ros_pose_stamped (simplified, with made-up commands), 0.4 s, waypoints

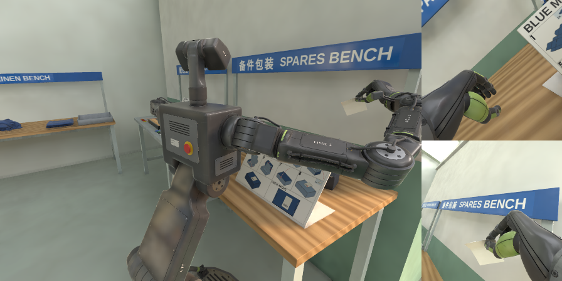R 556 -364 438, 49 76 -43, 52 13 84, 0, tips 15 39 124, 17 50 125, 6 44 66, -10 42 60, -22 41 54. L 434 185 195, 31 -14 -94, -85 40 -34, 26, tips 15 -26 124, 21 -67 125, 4 -67 126, -12 -68 122, -27 -70 110. Base. Camera -444 -575 543, 64 70 -31, 73 -68 -3
right_pose: {position: {x: 0.5558, y: -0.3642, z: 0.4383}, orientation: {x: 0.386, y: 0.751, z: 0.533, w: 0.054}}
right_gripper: {position: 0.0000}
right_thumb: {thumb_x: 0.0154, thumb_y: 0.0387, thumb_z: 0.1240}
right_index: {index_x: 0.0171, index_y: 0.0502, index_z: 0.1253}
right_middle: {middle_x: 0.0062, middle_y: 0.0436, middle_z: 0.0664}
right_ring: {ring_x: -0.0102, ring_y: 0.0416, ring_z: 0.0598}
right_little: {little_x: -0.0216, little_y: 0.0410, little_z: 0.0539}
left_pose: {position: {x: 0.4341, y: 0.1846, z: 0.1949}, orientation: {x: -0.528, y: 0.831, z: -0.145, w: 0.094}}
left_gripper: {position: 0.0258}
left_thumb: {thumb_x: 0.0154, thumb_y: -0.0263, thumb_z: 0.1243}
left_index: {index_x: 0.0209, index_y: -0.0668, index_z: 0.1253}
left_middle: {middle_x: 0.0039, middle_y: -0.0674, middle_z: 0.1256}
left_ring: {ring_x: -0.0122, ring_y: -0.0679, ring_z: 0.1219}
left_little: {little_x: -0.0274, little_y: -0.0697, little_z: 0.1095}
base: {forward: 0.0000, left: 0.0000, turn_left: 0.000}

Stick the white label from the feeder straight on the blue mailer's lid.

right_pose: {position: {x: 0.5560, y: -0.3660, z: 0.4375}, orientation: {x: 0.386, y: 0.751, z: 0.533, w: 0.055}}
right_thumb: {thumb_x: 0.0170, thumb_y: 0.0437, thumb_z: 0.1224}
right_index: {index_x: 0.0179, index_y: 0.0464, index_z: 0.1242}
right_middle: {middle_x: 0.0062, middle_y: 0.0436, middle_z: 0.0668}
right_ring: {ring_x: -0.0103, ring_y: 0.0417, ring_z: 0.0598}
right_little: {little_x: -0.0213, little_y: 0.0409, little_z: 0.0540}
left_pose: {position: {x: 0.4342, y: 0.1832, z: 0.1952}, orientation: {x: -0.528, y: 0.831, z: -0.145, w: 0.095}}
left_gripper: {position: 0.0262}
left_thumb: {thumb_x: 0.0155, thumb_y: -0.0260, thumb_z: 0.1243}
left_index: {index_x: 0.0209, index_y: -0.0670, index_z: 0.1254}
left_middle: {middle_x: 0.0039, middle_y: -0.0670, middle_z: 0.1251}
left_ring: {ring_x: -0.0122, ring_y: -0.0678, ring_z: 0.1220}
left_little: {little_x: -0.0274, little_y: -0.0696, little_z: 0.1095}
base: {forward: -0.0021, left: 0.0087, turn_left: -0.006}
